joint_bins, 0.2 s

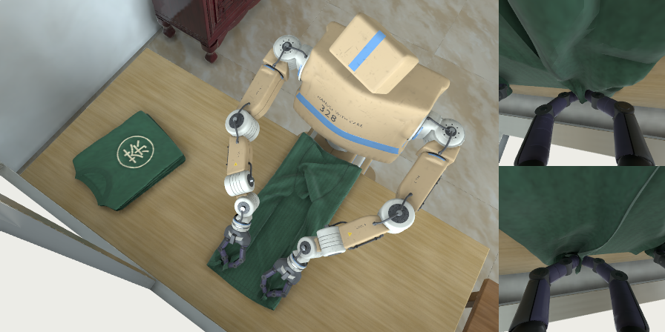R joints 75 4 -69 47 -36 -37 7, 688 -72 808, 71 18 -68, -10 98 16, 0, tips 0 -10 144, 0 5 143. L joints 85 5 -94 48 -37 -23 31, 689 83 807, 71 -18 -68, 10 98 -15, 0, tips 0 10 144, 0 -7 144. Torso joints 384. Base. Camera 818 90 2117, -33 -22 -92, -57 82 1

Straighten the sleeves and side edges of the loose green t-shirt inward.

124 131 127 135 139 129 130 0 128 128 128 128 128 128 125 128 129 127 137 129 128 0 128 128 128 128 128 128 128 128 128 128
